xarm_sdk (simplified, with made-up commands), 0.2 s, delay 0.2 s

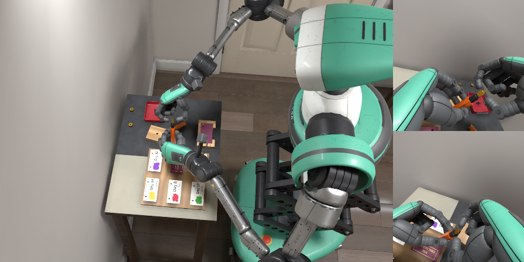R 498 -27 847, -10 48 -87, 99 9 -7, 11, tips 17 28 106, 18 65 108, 6 43 74, -10 41 66, -21 39 59. L 497 0 820, 15 -87 -46, -98 -17 0, 10, tips 15 -31 126, 24 -57 126, 5 -56 126, -10 -43 57, -21 -39 54. Base. Camera 381 687 1988, 3 -52 -85, -99 -11 4
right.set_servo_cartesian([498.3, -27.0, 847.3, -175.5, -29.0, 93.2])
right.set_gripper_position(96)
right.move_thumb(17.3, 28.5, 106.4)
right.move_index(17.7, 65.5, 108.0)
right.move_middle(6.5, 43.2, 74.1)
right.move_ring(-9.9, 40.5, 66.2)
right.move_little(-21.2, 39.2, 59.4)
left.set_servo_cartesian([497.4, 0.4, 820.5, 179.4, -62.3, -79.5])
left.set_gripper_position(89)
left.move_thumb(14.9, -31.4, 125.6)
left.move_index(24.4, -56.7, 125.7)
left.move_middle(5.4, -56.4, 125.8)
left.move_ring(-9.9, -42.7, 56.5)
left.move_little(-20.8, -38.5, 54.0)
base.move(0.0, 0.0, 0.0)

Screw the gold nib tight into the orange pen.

right.set_servo_cartesian([501.4, -26.8, 848.2, -194.4, -26.1, 131.4])
right.set_gripper_position(98)
right.move_thumb(17.2, 28.5, 106.4)
right.move_index(17.8, 65.3, 107.2)
right.move_middle(6.5, 43.3, 73.5)
right.move_ring(-9.9, 40.6, 65.9)
right.move_little(-21.6, 39.3, 58.9)
left.set_servo_cartesian([497.4, 0.5, 820.9, 179.5, -62.3, -79.5])
left.set_gripper_position(0)
left.move_thumb(17.1, -55.7, 117.4)
left.move_index(21.3, -46.7, 122.0)
left.move_middle(5.0, -44.3, 119.0)
left.move_ring(-10.1, -42.1, 56.5)
left.move_little(-20.5, -39.2, 54.1)
base.move(0.0, -0.1, 0.0)
